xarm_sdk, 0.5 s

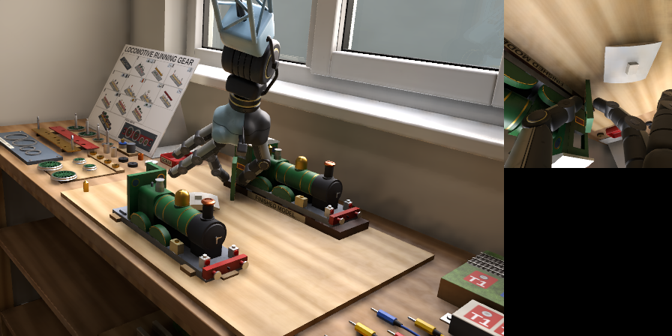R 717 132 66, 12 36 -92, -89 46 7, 18, tips 0 -22 176, 30 123 158, 0 19 178, -30 125 157. Camera 260 -745 397, 47 83 -30, 88 -47 7
arm.set_servo_cartesian([717.0, 132.2, 65.7, 175.8, 22.0, -119.1])
arm.set_gripper_position(98)
arm.move_thumb(0.0, -21.9, 175.8)
arm.move_index(30.3, 123.4, 158.2)
arm.move_middle(0.0, 19.0, 177.8)
arm.move_ring(-30.3, 124.6, 156.8)

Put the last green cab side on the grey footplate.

arm.set_servo_cartesian([717.1, 132.3, 62.6, 175.9, 22.0, -119.0])
arm.set_gripper_position(0)
arm.move_thumb(0.0, -13.8, 175.6)
arm.move_index(30.3, 125.4, 156.9)
arm.move_middle(0.0, 11.4, 177.8)
arm.move_ring(-30.3, 124.9, 156.5)
